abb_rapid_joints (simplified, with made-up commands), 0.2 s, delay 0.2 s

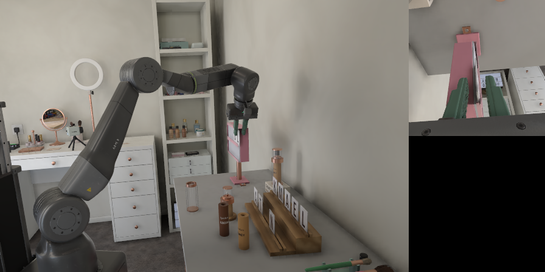R joints -45 44 39 23 85 -61, 515 500 249, -13 42 -90, -96 -29 0, 22. Torso joints 312. Base. Camera 552 -657 457, -15 97 -19, 99 14 -5
MoveAbsJ [-45.4,43.6,39.0,22.9,84.7,-60.7], v10, fine, tool0;
g_MoveTo 21.7;
Set_torso [312.4];
Set_base [0.0,0.0,0.0];

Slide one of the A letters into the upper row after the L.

MoveAbsJ [-39.3,39.9,48.1,24.2,82.0,-68.0], v300, fine, tool0;
Set_base [-0.1,-0.2,0.0];
